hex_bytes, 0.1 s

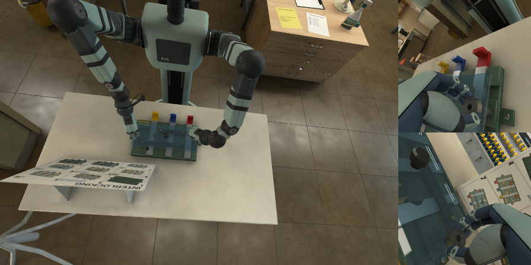R -186 854 369, 0 100 0, 30 0 -96, 21, tips 12 22 104, 21 56 105, 5 55 104, -8 36 47. L 96 853 355, 0 100 -1, 72 0 -69, 21, tips 13 -23 104, 20 -56 105, 5 -57 105, -8 -36 47. Base. Camera 923, 12 91 41, 99 -13 0

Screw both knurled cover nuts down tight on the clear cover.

8047F98008028069AEEC28017EC80D8018158058008008008008008008028068028077FE9BAEC77F780E806800800800800800800800800800800800800
